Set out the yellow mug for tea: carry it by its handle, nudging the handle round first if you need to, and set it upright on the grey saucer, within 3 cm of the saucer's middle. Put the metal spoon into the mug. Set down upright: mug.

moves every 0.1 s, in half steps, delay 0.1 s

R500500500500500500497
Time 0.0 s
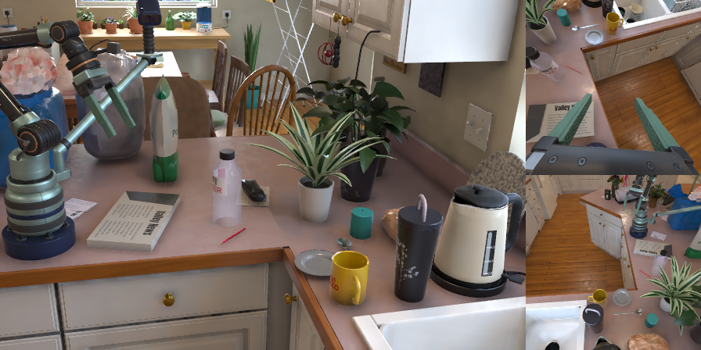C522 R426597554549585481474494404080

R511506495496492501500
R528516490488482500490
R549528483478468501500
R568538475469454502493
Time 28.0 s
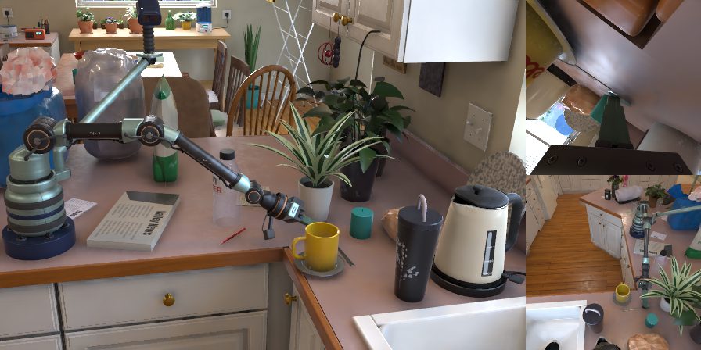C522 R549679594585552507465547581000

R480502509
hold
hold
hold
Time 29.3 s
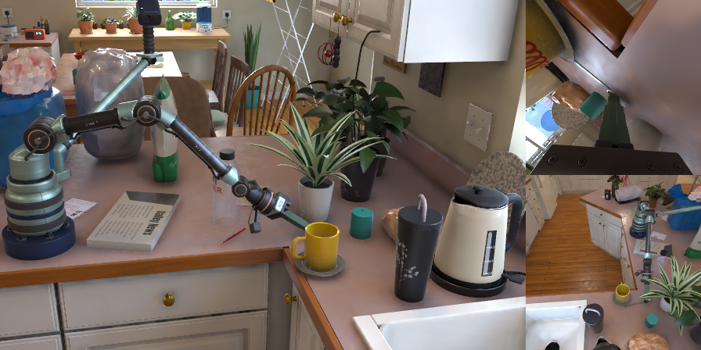C522 R538679597582557508454555570000

R462502501479484505500
R464502501481486503500
R467502501485488504500
R480502499492492503500
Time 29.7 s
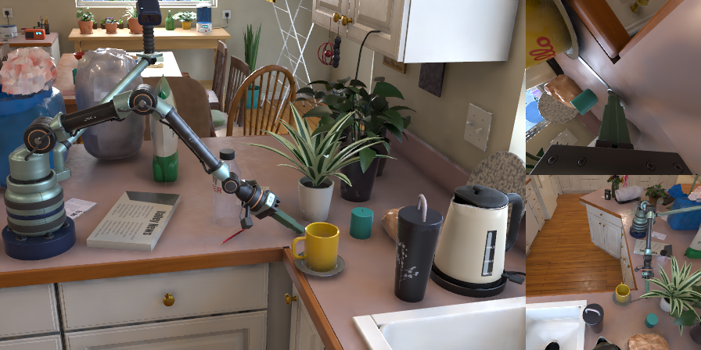C522 R530679597579560508446563556000

hold
hold
R500502500
R500500500502502502500
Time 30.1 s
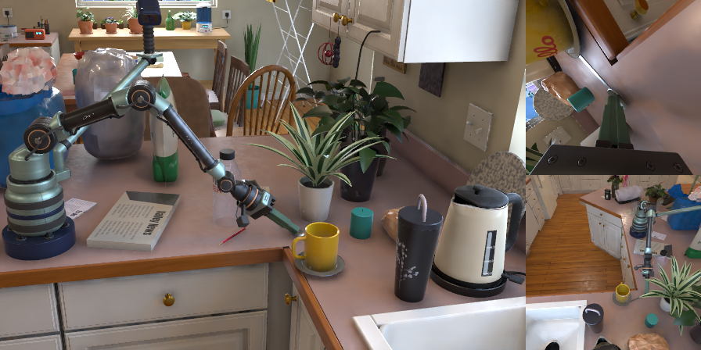C522 R529679597579561508445564553000

R502496500507506505500
R506490501517514508500
R508490499530528516500
R508498499539538524500
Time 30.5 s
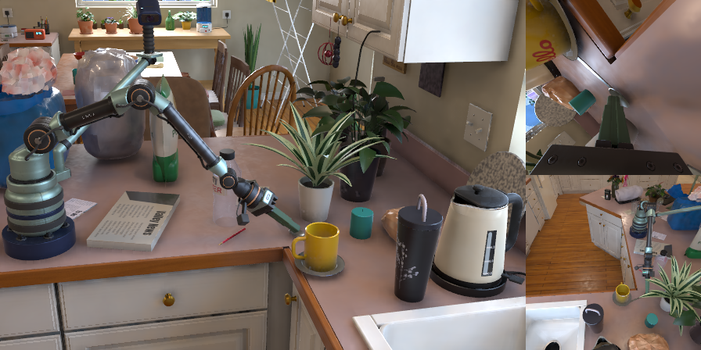C522 R529678597575566508447553566000

R508502497541542526500
R506504499537542523500
R504506499526530516500
R502510500513516510500
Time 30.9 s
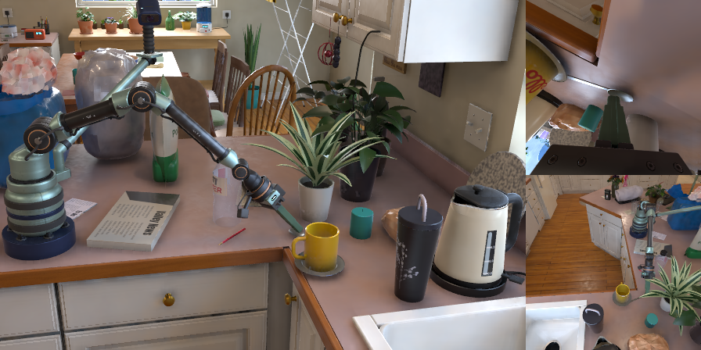C522 R531679597565575507462525589000

R492510499497498506500
R484504498485484504500
R474504496477474503500
R468504496473468504500
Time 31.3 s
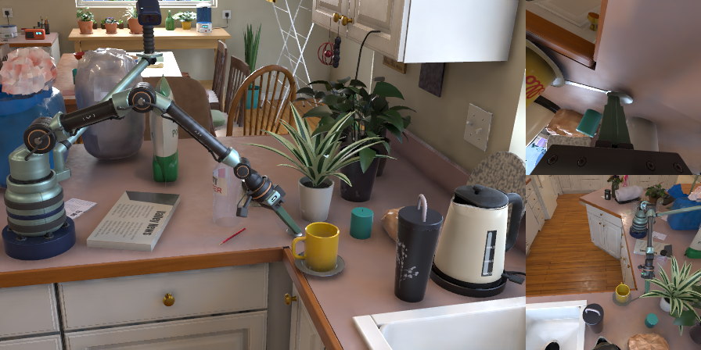C522 R529680596563578506456528585000

R466502495473466504500
R468502496475466505500
R468502496475468505500
R466504495477470507500
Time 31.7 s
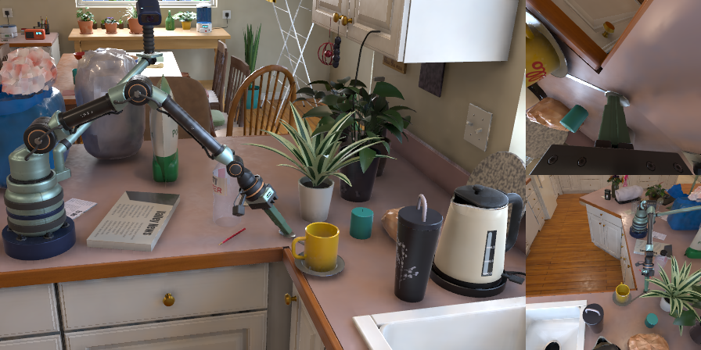C522 R521680595559581506435543563000

R466504495479472507500
R468502496481474505500
R478490495487484504500
R493478495498498502510
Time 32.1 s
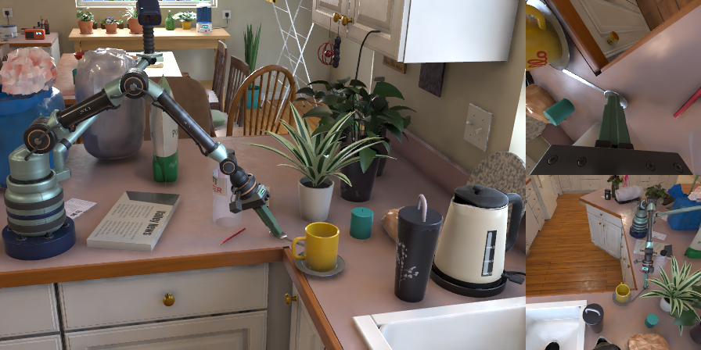C522 R515680594555583505424547545000

R514472490510518499507
R533474482523538495514
R550478477535556493500
R561482472544566490517
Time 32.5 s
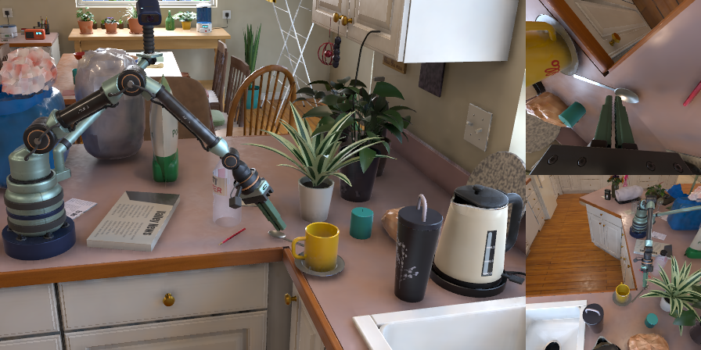C522 R519675592557582504435542563013

R569486467548570489500
R569492467548566489504
R566500473542554492500
R562508476533544495500
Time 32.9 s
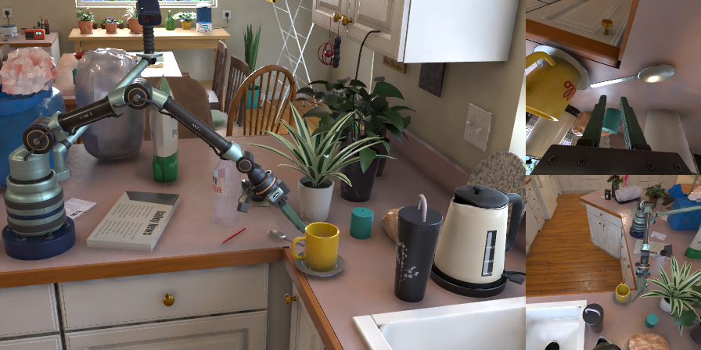C522 R535673585565576502480514597025

R553512481525534497500
R542512486518524499500
R523508491510512499500
R508502497504504499503
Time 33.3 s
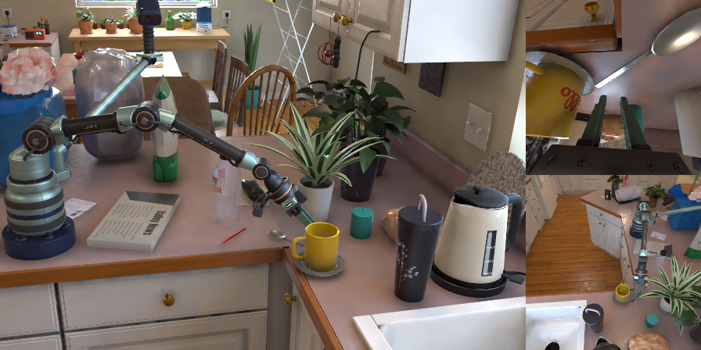C522 R544675582565576501499500600025

hold
R500500500
hold
hold
R482506499500500500503
